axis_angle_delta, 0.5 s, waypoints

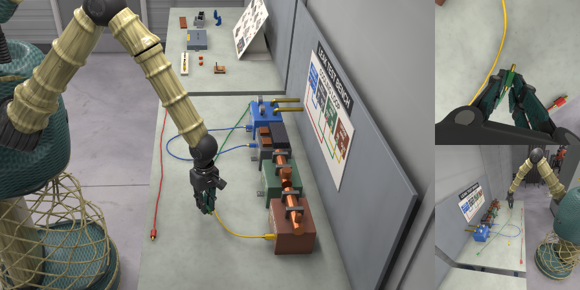R 605 -522 931, 1 -5 -100, -97 -25 1, 17. Base. Camera 336 -1465 1938, 25 75 -61, 95 -30 1

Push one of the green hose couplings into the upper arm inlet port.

position: 7.4 -3.6 0.3; rotation: 0.00 -0.01 1.00 34.0; gripper: 0.0
base: 0.0 0.0 0.0
